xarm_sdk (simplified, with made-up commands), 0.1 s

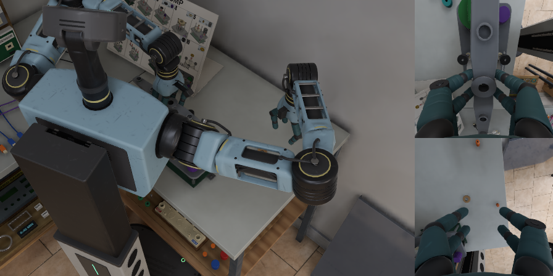R 345 -400 197, 0 1 -100, -51 -86 0, 52, tips 18 -34 131, 19 34 131, -19 34 131, -19 -34 131. L 278 -58 223, 1 1 -100, -94 35 0, 28, tips 19 22 130, 19 -22 131, -19 -23 131, -19 22 131. Base. Camera -469 -499 1230, 54 24 -81, 40 -92 0
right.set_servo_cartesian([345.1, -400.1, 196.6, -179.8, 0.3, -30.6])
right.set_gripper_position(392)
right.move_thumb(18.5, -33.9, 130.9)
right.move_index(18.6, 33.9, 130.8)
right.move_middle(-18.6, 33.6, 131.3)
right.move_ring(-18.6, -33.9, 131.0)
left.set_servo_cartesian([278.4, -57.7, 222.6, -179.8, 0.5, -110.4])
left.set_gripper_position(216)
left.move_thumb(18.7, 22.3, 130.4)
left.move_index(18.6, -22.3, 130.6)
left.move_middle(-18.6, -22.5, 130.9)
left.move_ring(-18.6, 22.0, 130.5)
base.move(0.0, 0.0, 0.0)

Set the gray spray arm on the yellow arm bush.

right.set_gripper_position(395)
right.move_index(18.6, 34.9, 130.8)
right.move_ring(-18.6, -33.6, 130.5)
left.set_servo_cartesian([279.1, -57.8, 215.2, -179.8, 0.4, -110.4])
left.set_gripper_position(101)
left.move_thumb(18.7, 6.0, 125.2)
left.move_index(18.6, 4.0, 119.2)
left.move_middle(-18.6, 4.6, 119.3)
left.move_ring(-18.6, -4.2, 119.1)
base.move(-0.2, 0.0, 0.0)
